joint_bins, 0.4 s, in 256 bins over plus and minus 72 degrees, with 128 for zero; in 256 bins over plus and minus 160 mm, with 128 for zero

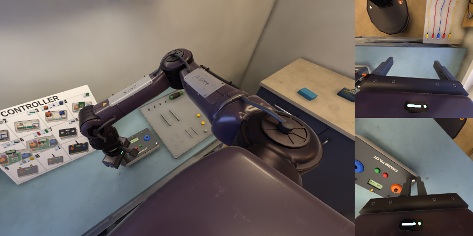R joints 85 22 -106 97 -73 -6 133, 435 -59 49, 0 -1 -100, -52 85 0, 15. L joints 150 67 -140 136 -81 19 137, 338 280 232, 0 0 -100, 24 97 0, 110. Torso joints 765. Base. Head -46 52. Camera 108 -53 650, 43 -45 -78, -72 -70 0

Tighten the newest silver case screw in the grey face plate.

137 125 117 130 136 134 42 34 128 128 128 128 128 128 128 255 129 128 128 128 128 128
